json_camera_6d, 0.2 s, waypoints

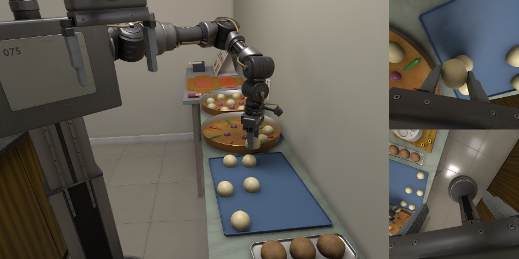R -124 -98 436, 6 90 43, -80 30 -51, 110. L 224 50 1005, 7 90 43, -50 40 -77, 51. Base. Camera 578, -6 -90 -43
{"right": {"position": [-0.124, -0.098, 0.436], "rotation": [0.591, 0.315, -0.743, -0.805, 0.300, -0.513], "gripper": 0.110}, "left": {"position": [0.224, 0.050, 1.005], "rotation": [0.866, 0.163, -0.473, -0.496, 0.404, -0.768], "gripper": 0.051}, "base": [0.000, 0.000, 0.000]}

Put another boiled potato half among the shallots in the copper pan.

{"right": {"position": [-0.124, -0.098, 0.436], "rotation": [0.590, 0.314, -0.744, -0.805, 0.299, -0.513], "gripper": 0.110}, "left": {"position": [0.219, 0.015, 1.073], "rotation": [0.866, 0.166, -0.472, -0.497, 0.403, -0.768], "gripper": 0.050}, "base": [0.000, 0.000, 0.000]}
